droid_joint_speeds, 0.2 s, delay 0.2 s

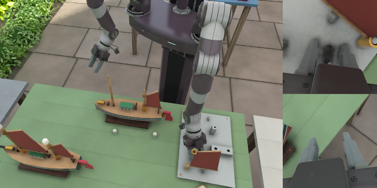R joints 17 24 69 105 0 -56 0, 359 -277 172, 59 -18 -79, -29 -96 0, 47. L joints 23 62 60 55 35 -30 -4, 416 409 19, 32 44 -84, 82 -58 0, 41. Torso joints 897. Base. Camera 897 430 1028, -50 -36 -79, -58 81 0

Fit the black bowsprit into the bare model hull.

[0.00, 0.00, 0.00, 0.00, 0.00, 0.00, 0.00, 0.50, -0.01, 0.00, -0.01, 0.01, 0.03, 0.01, -0.02, 0.99, 0.000, 0.000, 0.000, 0.00]
